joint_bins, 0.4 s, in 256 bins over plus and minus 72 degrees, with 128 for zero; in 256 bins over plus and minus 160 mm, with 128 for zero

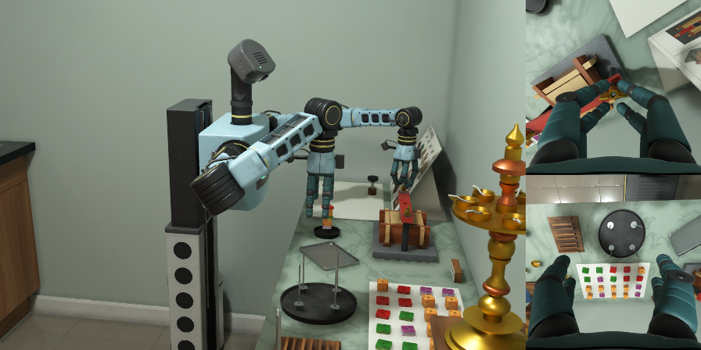R joints 134 84 -99 126 -65 115 137, 319 -328 294, 0 0 -100, 0 100 0, 112, tips 19 -66 131, 19 66 131, -19 66 131, -19 -66 131. L joints 92 47 -84 81 -90 98 94, 543 274 175, 0 0 -100, 49 87 0, 9, tips 19 12 131, 19 -12 131, -19 -12 131, -19 12 131. Torso joints 653. Base. Camera 441 -1689 776, -18 94 -29, 98 19 0

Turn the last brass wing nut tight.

128 128 128 128 128 128 128 255 128 128 128 128 128 128 128 128 128 128 128 128 128 128 127 128 128 127 46 20 128 128 128 128 128 128 128 128 128 128 128 128 129 128 128 128
